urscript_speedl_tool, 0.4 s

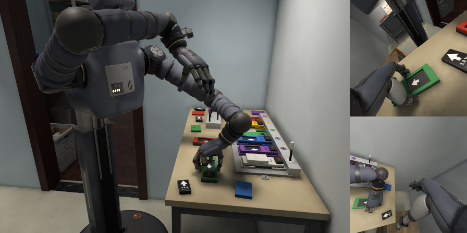R 61 187 748, 0 100 0, 78 0 -63, 96, tips 15 -12 123, 21 106 124, 4 106 125, -13 107 122, -28 104 102. L 123 505 814, 0 100 0, 99 0 -13, 52, tips 15 -10 125, 23 -77 126, 7 -77 125, -10 -40 59, -21 -40 53. Base. Camera 1346, 0 34 94, 100 1 0

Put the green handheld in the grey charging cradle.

speedl(in_tool([0.000, 0.000, 0.000, 0.00, 0.00, 0.00]), a=5) # right
rq_move(0) # right
set_thumb([0.000, 0.000, 0.000]) # right
set_index([0.000, 0.000, 0.000]) # right
set_middle([0.000, 0.000, 0.000]) # right
set_ring([0.000, 0.000, 0.000]) # right
set_little([0.000, 0.000, 0.000]) # right
speedl(in_tool([0.003, 0.000, -0.065, 0.00, 0.02, -0.02]), a=5) # left
rq_move(157) # left
set_thumb([0.000, 0.000, 0.000]) # left
set_index([0.000, 0.000, 0.000]) # left
set_middle([0.000, 0.000, 0.000]) # left
set_ring([-0.002, -0.004, -0.005]) # left
set_little([-0.001, -0.002, -0.003]) # left
set_base([0.000, 0.000, 0.000])
